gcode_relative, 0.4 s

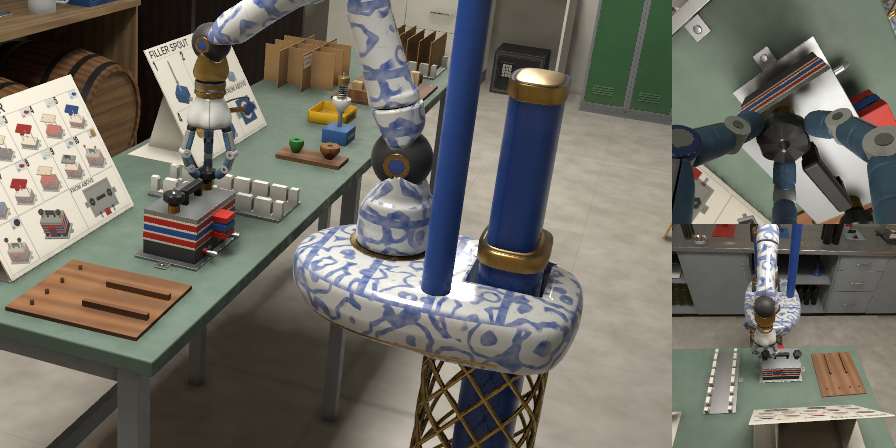R 452 -16 989, -1 0 -100, -43 90 1, 34, tips 0 -25 147, 22 12 147, -22 13 148. Base. Camera -324 1637 1635, 27 -89 -38, -94 -32 8

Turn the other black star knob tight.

G91 G1 X-0.2 Y-0.6 Z-2.4 A-0.1 B0.4 C-18.3 S16.4
M100 (thumb) 0.0 15.2 -5.8
M100 (index) -19.1 -10.4 -9.7
M100 (middle) 18.3 -11.7 -9.9
